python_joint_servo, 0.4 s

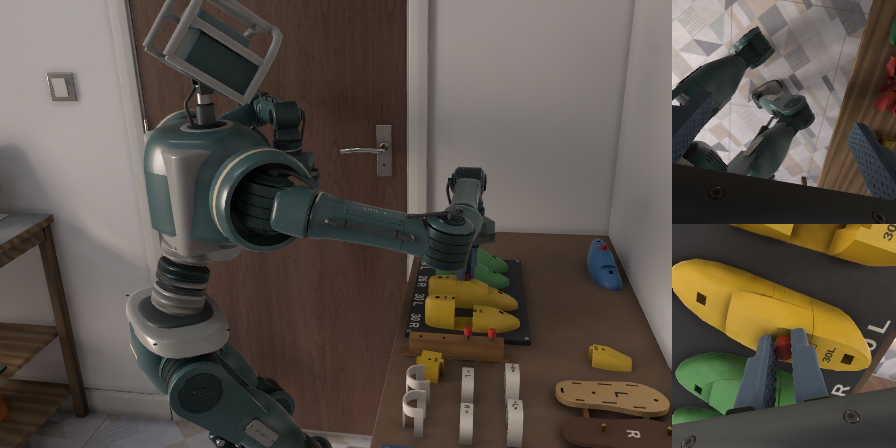R joints 74 41 -77 90 -102 93 -34, 503 -210 82, -1 -1 -100, -99 16 1, 13. L joints 96 41 -78 142 105 -96 147, 249 121 202, 1 -1 -100, 70 -71 1, 110. Torso joints 348. Base. Camera -352 -1244 716, 43 83 -36, 88 -48 -4
right.servo_j([1.292, 0.709, -1.339, 1.565, -1.777, 1.632, -0.587])
right.gripper.move(0.013)
left.servo_j([1.673, 0.710, -1.362, 2.481, 1.832, -1.672, 2.574])
left.gripper.move(0.110)
torso.move(0.348)
base.move(0.000, 0.000, 0.000)

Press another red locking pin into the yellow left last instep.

right.servo_j([1.297, 0.712, -1.338, 1.571, -1.771, 1.641, -0.584])
right.gripper.move(0.000)
left.servo_j([1.676, 0.710, -1.359, 2.481, 1.836, -1.673, 2.575])
